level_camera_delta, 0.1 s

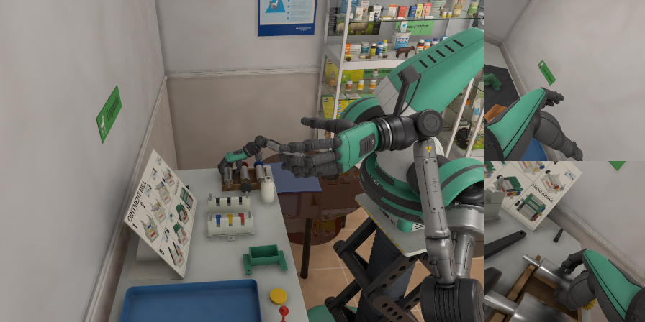R -81 950 1385, -29 96 -3, -95 -29 -6, 33, tips 15 22 124, 24 70 125, 7 70 125, -10 40 59, -21 40 54. L 94 313 578, -90 11 43, 43 -4 90, 96, tips 15 12 123, 21 -106 124, 4 -106 125, -13 -107 122, -28 -104 102. Base. Camera 986, -1 53 85, 100 2 0

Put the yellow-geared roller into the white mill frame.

R500493500500500500485t502528492i498486497m499488496r500500499l500501498 L500500500 B500500500
